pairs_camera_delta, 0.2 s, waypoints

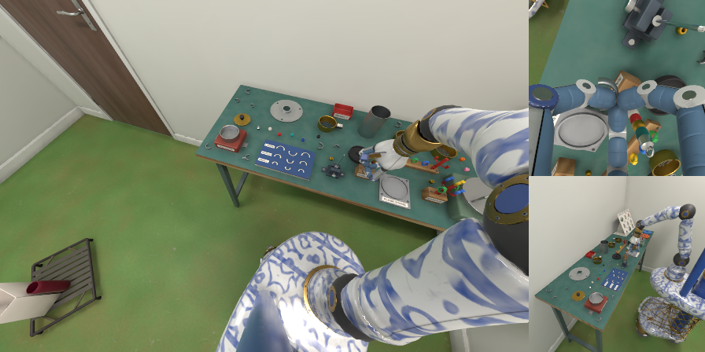R 351 -26 603, -8 33 94, 32 -88 34, 2, tips 0 -10 133, 7 5 132, -7 5 132. Base. Camera 627, 0 -49 -87

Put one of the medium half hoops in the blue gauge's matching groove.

position x=-9 y=-11 z=-17 rotation rx=+0.0 ry=+0.5 rz=+0.9 grip=-2 thumb thumb_x=+0 thumb_y=+3 thumb_z=-3 index index_x=-2 index_y=-4 index_z=-2 middle middle_x=+2 middle_y=-4 middle_z=-2
